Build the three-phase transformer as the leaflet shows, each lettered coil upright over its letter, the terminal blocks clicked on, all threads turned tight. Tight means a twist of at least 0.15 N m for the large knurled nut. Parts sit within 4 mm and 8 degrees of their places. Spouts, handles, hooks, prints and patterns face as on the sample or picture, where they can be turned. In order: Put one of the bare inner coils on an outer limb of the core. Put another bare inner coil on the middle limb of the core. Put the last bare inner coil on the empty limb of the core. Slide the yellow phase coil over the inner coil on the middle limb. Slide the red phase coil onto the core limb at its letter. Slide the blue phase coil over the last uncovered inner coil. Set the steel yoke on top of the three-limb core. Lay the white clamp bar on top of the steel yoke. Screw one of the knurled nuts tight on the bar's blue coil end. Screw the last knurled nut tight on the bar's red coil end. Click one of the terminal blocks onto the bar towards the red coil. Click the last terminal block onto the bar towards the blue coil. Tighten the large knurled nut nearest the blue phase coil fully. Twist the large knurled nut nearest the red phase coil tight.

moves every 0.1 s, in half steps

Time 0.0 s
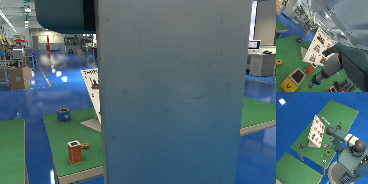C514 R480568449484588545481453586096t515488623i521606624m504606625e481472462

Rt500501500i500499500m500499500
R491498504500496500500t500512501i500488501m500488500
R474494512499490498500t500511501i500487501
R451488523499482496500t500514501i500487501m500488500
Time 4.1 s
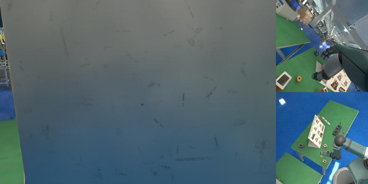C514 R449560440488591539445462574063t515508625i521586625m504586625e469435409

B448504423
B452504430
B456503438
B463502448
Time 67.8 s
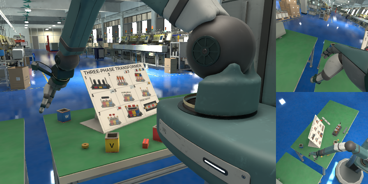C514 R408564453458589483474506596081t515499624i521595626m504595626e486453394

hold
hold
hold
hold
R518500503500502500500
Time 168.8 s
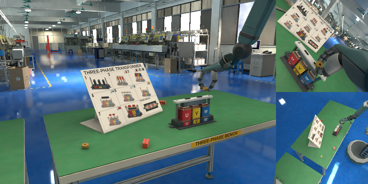C514 R580560514486598514433480572020t516528624i524563625m506562625e637436459

R547512590478520480500
R544522577480518482500
R532526552486512488500
R520526528493506494500
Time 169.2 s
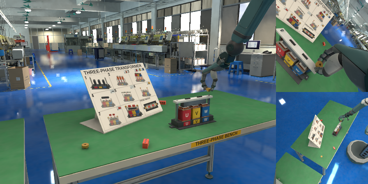C514 R589565529499600500442499581020t516528624i524563625m506562625e639439466

R510516511
R505506505
hold
hold
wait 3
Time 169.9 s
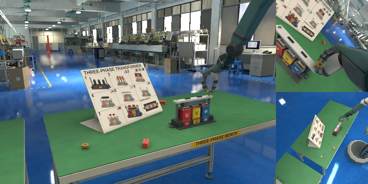C514 R590566530500600500442500582020t516528624i524563625m506562625e638440468

R501504496
R501510494
R501514496
R500514500
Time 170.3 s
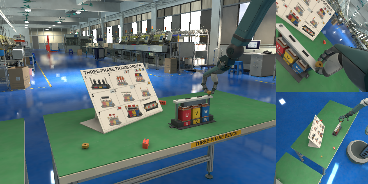C514 R590568529500600500442500582020t516528624i524563625m506562625e637441469

R500508500
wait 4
R500500500t501507499i499496499m500496499
Rt500499500i500499500m500499500
Rt500498500i500502500m500502500
R498502501t500496500i500504500m500504500
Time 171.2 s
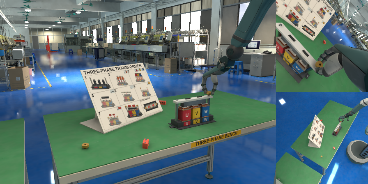C514 R590569529500600500442500582022t515526624i524564626m507563626e637442470

R494502507t500493500i500509500m500510500
R489500510t500493500i500508500m500509500
R471500499498496500500t500496500i500505500m500505500
R461500484500492500500t500498500
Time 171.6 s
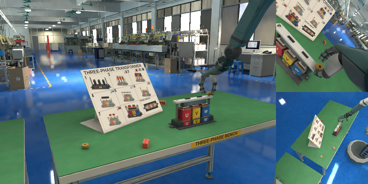C514 R587569530500600500441500581040t515518624i524572626m507573626e636443470

R482500465500492500500
R522500456500498500500t500503500
R562498491500510500500
R577500538500518500500
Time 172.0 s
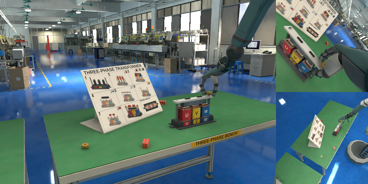C514 R588569524500600500439500579039t515519624i524572626m507574626e637441468

R544502563498516500500m499493498
R496502555498506500500i498494499
R446500511500492500500i499497499
R425502462502482500500m499500500
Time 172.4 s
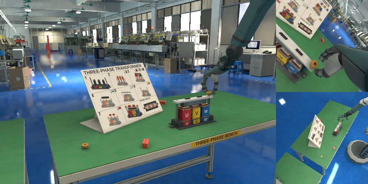C514 R591570533500600499444501583037t513520624i523572625m507572625e637443471

R460500440502484500500m500501500
R509500447t504507499
R558500490500510500500t501502500
R576500536500520500500
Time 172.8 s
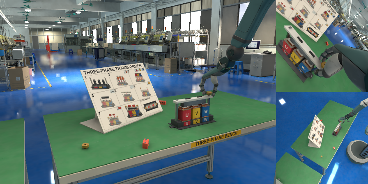C514 R590569525500600501440499580038t515522624i523571625m507578626e637441468

R544502561498516500500m499494499
R496502555498506500500
R446500511500492500500
R427502463500482500500
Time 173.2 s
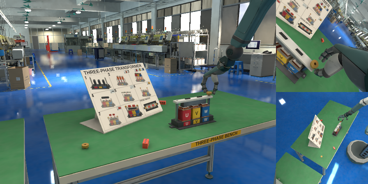C514 R592570534500600500446500584036t515521625i524572625m506572625e637443472

R460498440502484500500
R509498449502494500500t504506499
R558500490500510500500t501502500
R576500536498520500500
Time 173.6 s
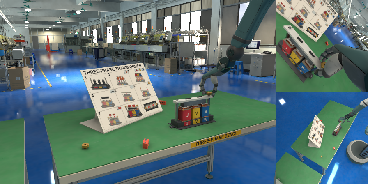C514 R590569525500600501440499580038t515522624i523572625m507577626e637441468

R543504558498516500500
R497504553
R446500511500490500500
R426500465500482498500
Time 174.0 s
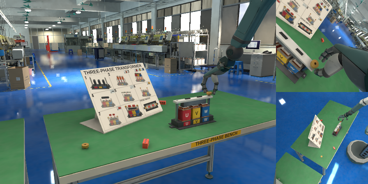C514 R591570533500600499444500583037t513520625i523572625m506572625e637443472

R460498440502484500500
R509500447t504506499
R558500490500510500500t501502499
R575500538498520500500
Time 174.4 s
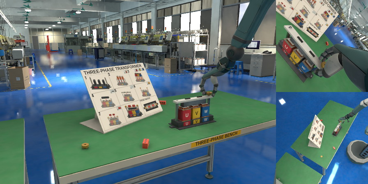C514 R588570524500600501439500579036t515522624i523572625m507573626e637441468

R544502561498516500500
R497504553
R446500511500492500500i500498500
R424502464500482500500
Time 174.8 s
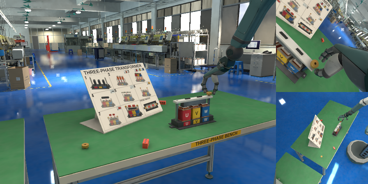C514 R593570534500600500446500584035t515522624i524572625m506572625e637443472

R458498440502484500500
R509500447502494500500t504507500
R560500491500510500500t501502500
R577500536500520500500
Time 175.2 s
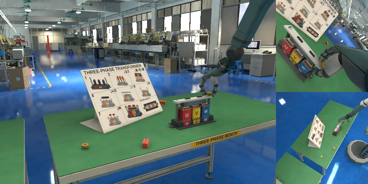C514 R590570525500600501440499580038t515522624i524572625m507577627e636441468

R543502558498516500500
R495502552498506500500
R445500513500490500500
R426502465500482500500
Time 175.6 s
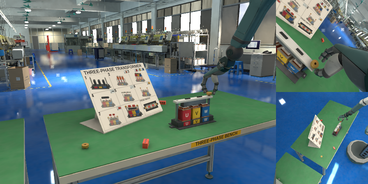C514 R591570533500600500444500583037t513520624i524572625m506572625e637444472

R460498440500484500500
R508498446500494500500
R558500490500510500500t501502500
R577500536500520502500
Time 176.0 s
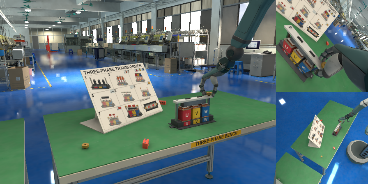C514 R589570525500600500440500580038t515522624i524572625m507577626e636441468

R544502561500516500500
R497502553
R446500511500490500500
R424500464500482498500
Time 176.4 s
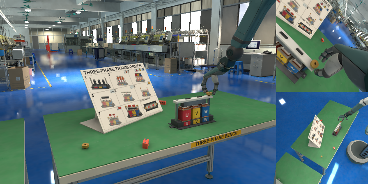C514 R591570533500600500444500583037t513520624i524572625m506572625e637444472

R458498440500484500500
R509500447500496500500t504506500
R558500490500510500500t501502500
R578500532500518500500
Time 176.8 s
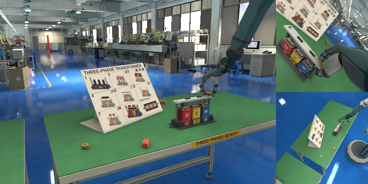C514 R590570525500600500440500580038t515522624i524572625m507577627e636441468

R561502536500516500500
R533502517
Ri499494499
Ri499495499
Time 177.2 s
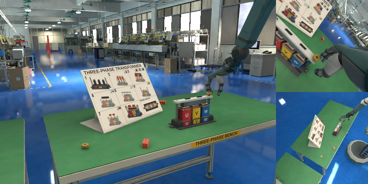C514 R597570529500600500446500584036t515522624i524574625m506572625e640441470

R499500504
R486500523i500496500
R469500540
R459500523500496500500i500501500
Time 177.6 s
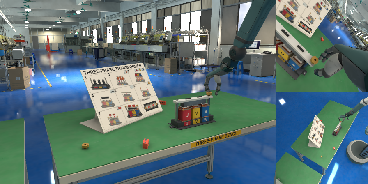C514 R594570533500600500446500584034t515522624i524569625m506572625e638443472

R461500490500492500500i500502500
R470498474500490500500
R476498473500492500500t504501500
R494500482503490497500t506503500i500501500
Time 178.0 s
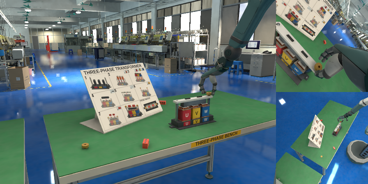C514 R588570530500600500441500581039t512518624i523571625m506572625e636443471

R512502486506486491500t506505500
R515500491511478488500
R506500493514470485500t500501500
R497500495517466484500
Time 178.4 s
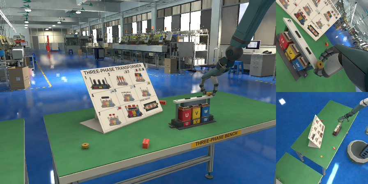C514 R590570529508599508430500571035t517523624i524572625m506572625e636442470

R497502495519466482500t498499500
R499502496520466485500
R500502494520468487500
R499500496515480491500
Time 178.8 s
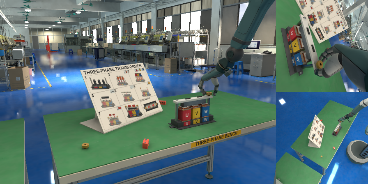C514 R590571528515596524415500553035t515522624i524572625m506572625e635442469

hold
hold
R500500500500500500500
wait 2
Rt500505500i500496500m500495500
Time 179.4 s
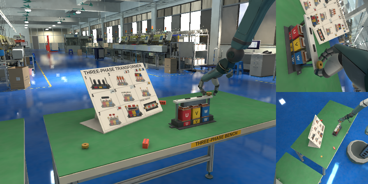C514 R590570528515595528413500550035t515522624i524572625m506572625e635442469

R500500502
Rt500505500i500496500m500495500
Rt500504500i500496500m500495500
Rt500499500i500501500m500495500
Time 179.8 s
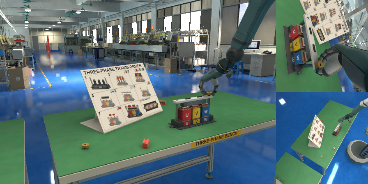C514 R590570529515595527413500550027t515526624i524569625m506566625e635442469

Rm500495500
Rt500507498i500497499m500497498
Rt501519495i499491498m500492496
Rt502523493i499488497m499490495
Rt502523493i499488497m499489496
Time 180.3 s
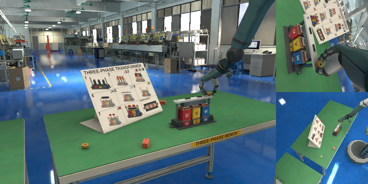C514 R590571529515595527413500550022t516529624i523568625m506563625e635442469

Rt502525491i499486496m499488495
Rt502528489i498484495m500487494
Rt502529489
hold
Rt501528489
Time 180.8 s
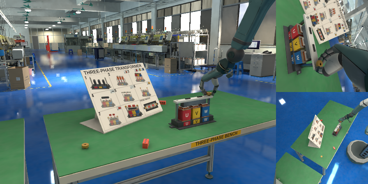C514 R590571529515595528413499550021t516529624i523567625m507563625e635442469

R499500498498500500500
R498498500491510504500
R498498501483522510500
R500498502480530513500
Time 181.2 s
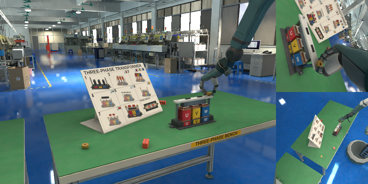C514 R590571529514597521417500556021t516530624i522567625m507563625e635442469

R500498502481532516500
R500498502483532516500
R501498504484530514500t502525491i499490497
R501498504484530514500t504528489i499489497m499485494
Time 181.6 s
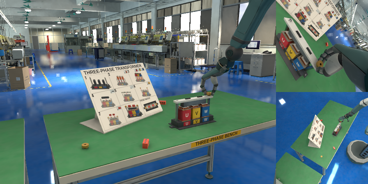C514 R590570529506600505433500575020t512530624i523564624m507564625e636442470

R503500505485532517500
R503500503487532517500t507528489
R503498503489532518500
R505500503489532520500
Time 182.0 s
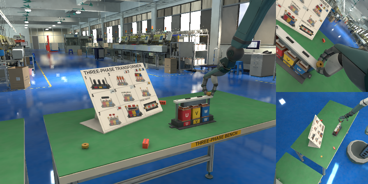C514 R590570529493600496451500587019t511530624i524563625m507564625e637443470

R505500503491532520500
R506500501491532520500t510528489
R506500501493530521500
R504500501495520513500
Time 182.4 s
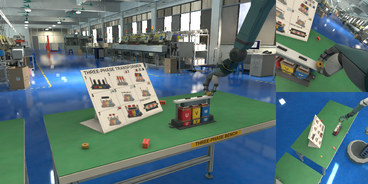C514 R590570529479598494469500595019t510530623i524564625m507564625e637443471

Rt512528489
hold
R500500500500500500500
hold
Rt513528489i498488496
Rt510521493i498491497m499489496
Rt503507498i499497499m500496499
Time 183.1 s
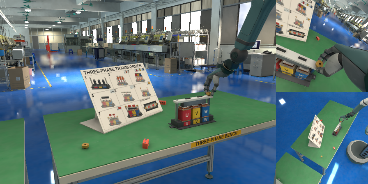C514 R591570529477597493472500596019t511530623i524564625m506564625e638443471

R498498501500498498500t499499500i500501500m500501500
R496500501505484489500t500497500i500503500m500503500
R494500499507470479500t500496500i500505500m500505500
R494500499510466476500t503492500i500508500m500509500
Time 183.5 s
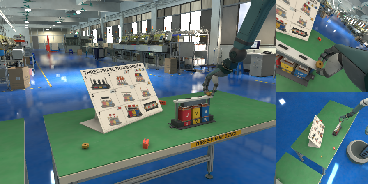C514 R590570529485599494462500593026t510527624i524567625m506567625e637443471

R496500499509468480500t504493500i500505500m500507500
R496500499511470482500t504496500m500503500
R497500497511470482500
R497500497511470482500
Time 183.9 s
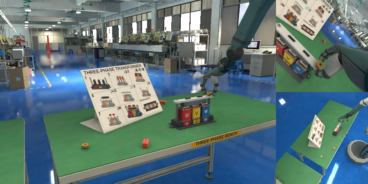C514 R590570529499600500443500582037t514521624i524572625m506573625e636443470

R497500497512472485500t501500501
R497500497514472485500
R497500495514470485500
R497500495516470486500
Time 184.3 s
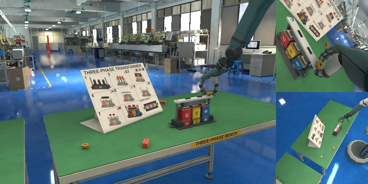C514 R590570529508599509429500570037t515520624i524572625m506572625e636442470

R499500496516474487500
R499500498510484492500
hold
hold
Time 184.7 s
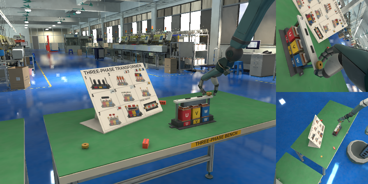C514 R590570529514597519419500559037t515521625i524572625m506572625e635442469

R500500500500500500500
Rt500506500i500496500m500495500
hold
Ri500496500m500495500
Rt500505500i500496500m500495500
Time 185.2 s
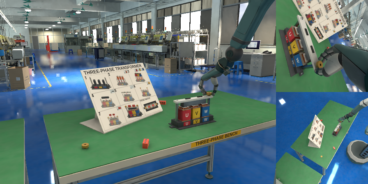C514 R590570529514597519419500558028t515525625i524568625m506568625e635442469

Rt500500499i500496500m500495500
Rt500499500i500501500m500495500
Rt500506498i499498499m500498499
Rt502519495i499493498m500494497
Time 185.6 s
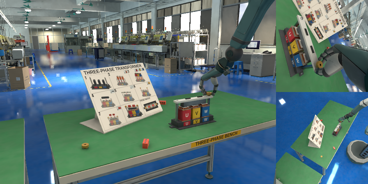C514 R590570529513597519419500559025t515525624i524567625m506564626e635442469

Rt503530490i498487497m499489495
Rm499488495
Rt502524492i499491497
R500500502t502526490i499490496m500487494
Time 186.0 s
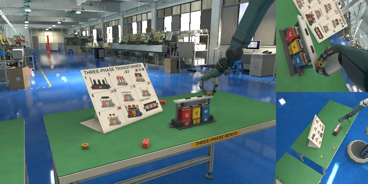C514 R590570528514597519419500559020t516529624i523564625m506564625e635442469

Rt502529489i498488496m500486494
hold
Ri498489497
hold
R500500502498502500500
R501500504493512504500
R501500504487522509500
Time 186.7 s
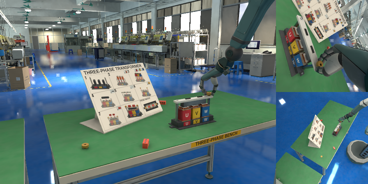C514 R590570528513598516421501561020t516529624i523564625m506564625e635442469

R503500505486528513500
R503500505486530515500
R503500505486530515500
R503500505488528515500
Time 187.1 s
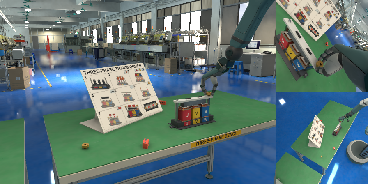C514 R590570529505600504434500575020t515529624i523564625m506564625e636442470

R503500505488528515500
R503500503490528516500
R503500503489530518500
R505500503489530518500
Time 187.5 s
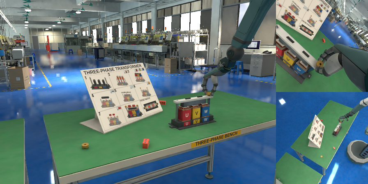C514 R590570529496600498448500586020t515529624i524564625m506564625e637443470

R505500503491528518500t502522492i499492497m500490496
R503500503493526519500t502523492i499491497
R503500503495518513500t503526490i498490496m500488495
Rt504529489i498489496m499487495
